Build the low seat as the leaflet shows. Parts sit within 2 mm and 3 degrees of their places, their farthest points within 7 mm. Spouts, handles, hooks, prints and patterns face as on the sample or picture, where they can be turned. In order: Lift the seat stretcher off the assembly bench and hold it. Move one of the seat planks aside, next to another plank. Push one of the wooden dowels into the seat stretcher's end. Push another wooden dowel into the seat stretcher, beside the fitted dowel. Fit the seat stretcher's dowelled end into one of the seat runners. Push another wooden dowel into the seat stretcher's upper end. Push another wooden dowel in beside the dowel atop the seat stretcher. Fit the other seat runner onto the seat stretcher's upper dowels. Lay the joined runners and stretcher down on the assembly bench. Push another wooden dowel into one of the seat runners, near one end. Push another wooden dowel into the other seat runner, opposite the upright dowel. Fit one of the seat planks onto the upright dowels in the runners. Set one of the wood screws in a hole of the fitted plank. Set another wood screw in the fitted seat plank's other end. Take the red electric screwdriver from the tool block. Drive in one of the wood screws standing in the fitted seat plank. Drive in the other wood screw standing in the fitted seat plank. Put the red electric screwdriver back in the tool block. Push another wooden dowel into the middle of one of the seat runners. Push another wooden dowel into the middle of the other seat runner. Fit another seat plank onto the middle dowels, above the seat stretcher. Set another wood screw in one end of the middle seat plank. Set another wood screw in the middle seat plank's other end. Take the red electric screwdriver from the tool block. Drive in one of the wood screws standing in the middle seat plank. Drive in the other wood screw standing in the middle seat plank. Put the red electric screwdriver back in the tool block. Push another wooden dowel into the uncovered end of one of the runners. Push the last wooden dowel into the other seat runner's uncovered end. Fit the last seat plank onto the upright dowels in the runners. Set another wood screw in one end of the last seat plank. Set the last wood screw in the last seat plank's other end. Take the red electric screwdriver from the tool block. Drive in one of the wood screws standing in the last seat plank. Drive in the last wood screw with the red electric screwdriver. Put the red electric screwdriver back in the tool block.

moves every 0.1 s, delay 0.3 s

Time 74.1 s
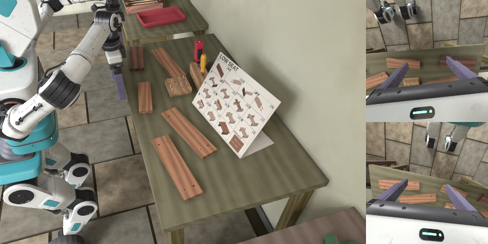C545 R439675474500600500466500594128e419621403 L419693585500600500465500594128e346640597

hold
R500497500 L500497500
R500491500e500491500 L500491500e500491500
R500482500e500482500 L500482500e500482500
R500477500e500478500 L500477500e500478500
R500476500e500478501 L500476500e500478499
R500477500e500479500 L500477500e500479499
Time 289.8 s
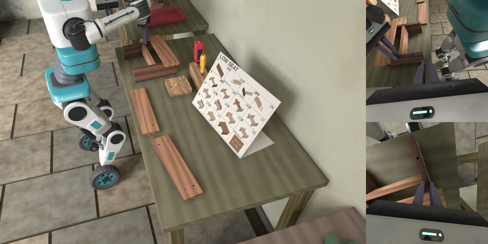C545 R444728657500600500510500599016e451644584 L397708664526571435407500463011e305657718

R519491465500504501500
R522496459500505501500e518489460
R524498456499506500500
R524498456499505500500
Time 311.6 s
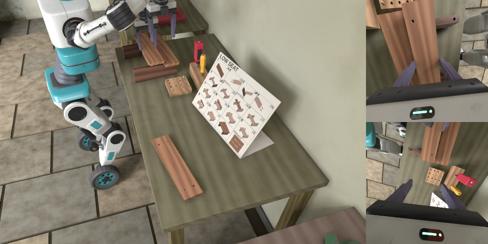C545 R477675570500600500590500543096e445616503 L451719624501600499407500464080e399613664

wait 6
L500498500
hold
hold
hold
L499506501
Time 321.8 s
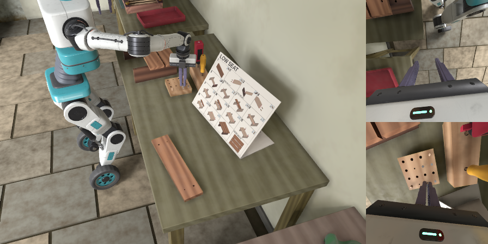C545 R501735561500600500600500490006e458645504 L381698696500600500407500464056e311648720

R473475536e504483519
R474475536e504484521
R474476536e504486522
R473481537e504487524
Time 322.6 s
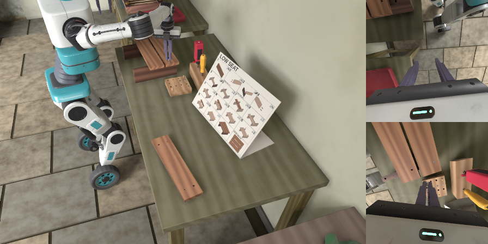C545 R482713587501600500600499490006e460632518 L381698696500600500407500464056e311648720

R470500542e501496538
R470501541e499497539
R471502541e496497540
R471501541
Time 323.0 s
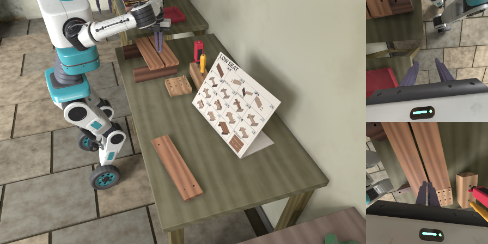C545 R467711607500600499600500490006e462628534 L381698696500600500407500464056e311648720

R470500541
R470500541
R470501541
R470501541
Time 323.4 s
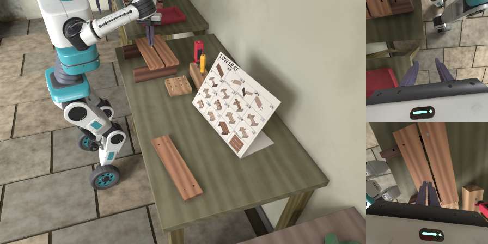C545 R454712625500600499600500490006e460627552 L381698696500600500407500464056e311648720

R472501539
R479501529
R487500518
R495500508
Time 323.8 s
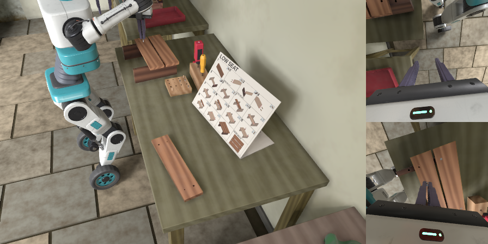C545 R441712643500600499600500490006e454628571 L381698696500600500407500464056e311648720

R498500502
hold
hold
hold
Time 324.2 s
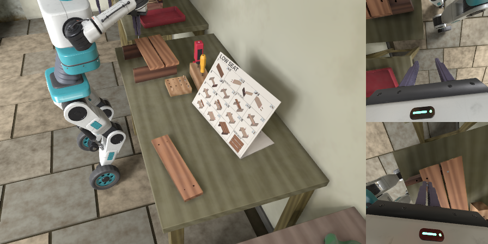C545 R434712652500600499600500490006e450630580 L381698696500600500407500464056e311648720

hold
R501500500
hold
R501500499
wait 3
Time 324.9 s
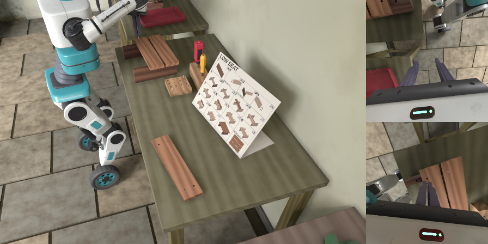C545 R434712652500600500600500490006e450630580 L381698696500600500407500464056e311648720

R500508503
R500515505
R500514504
R499509502
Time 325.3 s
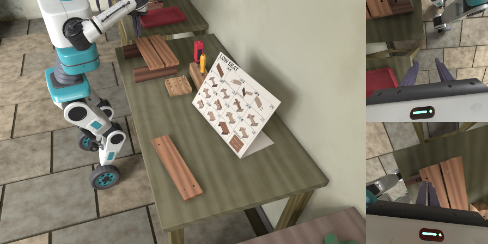C545 R435712652500600500600500490006e450630580 L381698696500600500407500464056e311648720

R499507501
R500506500
R500504500
Re499498500
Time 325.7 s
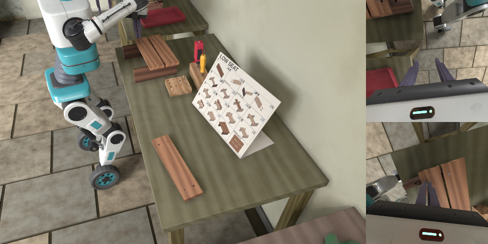C545 R435717653500600500600500490006e450633582 L381698696500600500407500464056e311648720

hold
hold
R501507500
R500512500499501500510
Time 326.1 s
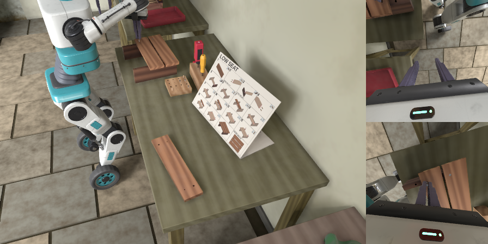C545 R434719654500600500600500490006e450633582 L380698696500600500407500464056e311648720

R501509500
R500502500500500500500
R501500500
hold
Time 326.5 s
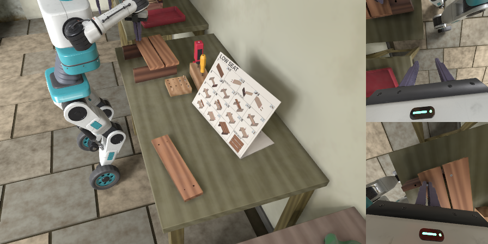C545 R434722654500600499599500489006e449635583 L381698696500600500407500464056e311648720

hold
R500498500
R500490500
R501483498
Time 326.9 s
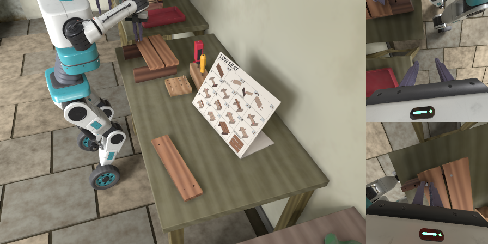C545 R435722654500600499599500490016e450635583 L381698696500600500407500464056e311648720

R510483487500502500500
R519488474500504500500
R527495464500505500500
R531500459500505500500
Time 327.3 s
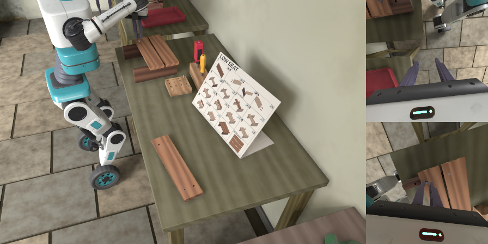C545 R435718653500600500599500489016e450633582 L380698696500600500407500464056e311648720

R533502458500506500500e516495457
R532502457500506500500e512495458
R532502457499506500500
R532501458499506500500
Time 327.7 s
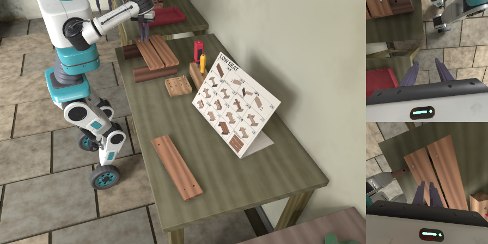C545 R447716637500600500598500482016e457630567 L381698696500600500407500464056e311648720

R532501458499506500500
R532502457499506500500
R532502457500506500500
R532502458500506500500e499503462
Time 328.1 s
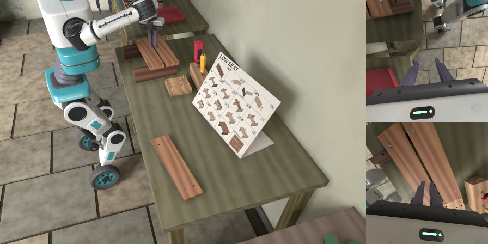C545 R462716618500600500596500472016e462629547 L381698696500600500407500464056e311648720

R531502460499506500500e497503467
R529503463499506500500e496504470
R523506470499504500500
R518510476500503500500
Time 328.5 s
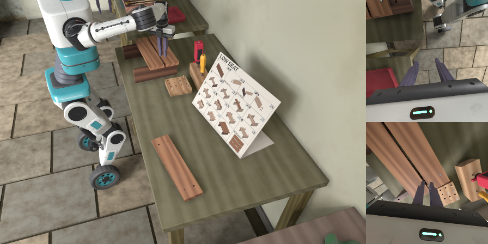C545 R476717599500600501593500464016e462631529 L381698696500600500407500464056e311648720

R516513479500503499500
R517514479499503499500
R519521475499503500500
R521529472500504500500
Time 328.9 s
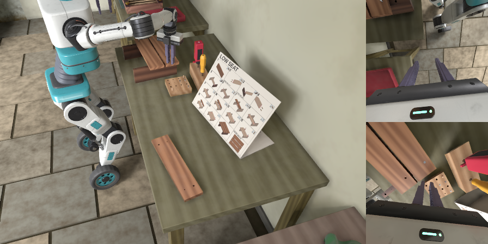C545 R484720588499600500591501459016e461633518 L380698696500600500407500464056e311648720

R518525477
R511516485500502500500
R505507494
hold
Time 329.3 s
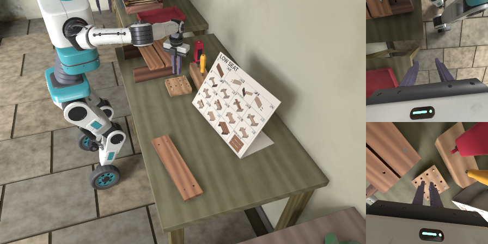C545 R493729577500600500589500454016e461639513 L381698696500600500407500464056e311648720

hold
hold
hold
hold
hold
